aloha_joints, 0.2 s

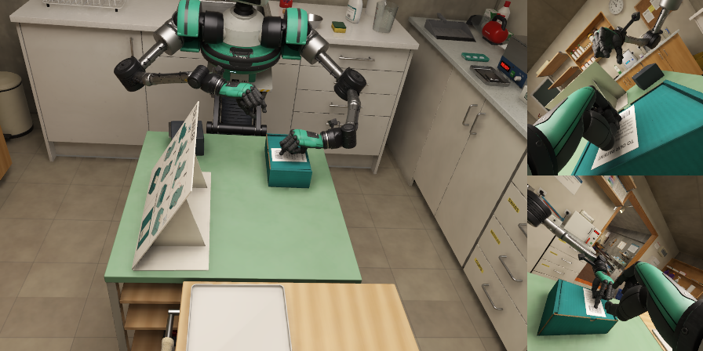R joints 64 41 -54 114 85 -33 -16, 499 60 991, 22 60 -76, 27 71 64, 17, tips 15 25 124, 15 69 126, 7 43 74, -10 40 66, -21 39 59. L joints 65 47 -56 68 142 -73 -90, 564 151 878, 3 -63 -77, -1 77 -63, 0, tips 21 -44 81, 17 -47 124, 6 -43 74, -10 -40 66, -22 -39 59. Torso joints 193. Base. Camera 1763 -24 1683, -80 8 -60, 3 100 9
[1.139, 0.812, -0.982, 1.193, 2.484, -1.269, -1.563, 0.00, 0.021, -0.044, 0.081, 0.017, -0.047, 0.124, 0.006, -0.043, 0.074, -0.010, -0.040, 0.066, -0.022, -0.039, 0.059, 1.112, 0.723, -0.943, 1.988, 1.481, -0.570, -0.279, 0.17, 0.015, 0.025, 0.124, 0.015, 0.069, 0.126, 0.007, 0.043, 0.074, -0.010, 0.040, 0.066, -0.021, 0.039, 0.059, 0.193, 0.000, 0.000, 0.000]

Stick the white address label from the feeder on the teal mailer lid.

[1.137, 0.809, -0.984, 1.197, 2.479, -1.263, -1.561, 0.00, 0.021, -0.045, 0.081, 0.017, -0.048, 0.125, 0.006, -0.043, 0.074, -0.010, -0.040, 0.066, -0.022, -0.039, 0.059, 1.112, 0.719, -0.941, 1.981, 1.493, -0.573, -0.291, 0.17, 0.015, 0.025, 0.124, 0.015, 0.069, 0.126, 0.007, 0.044, 0.074, -0.010, 0.040, 0.066, -0.021, 0.039, 0.059, 0.192, 0.000, 0.000, 0.000]
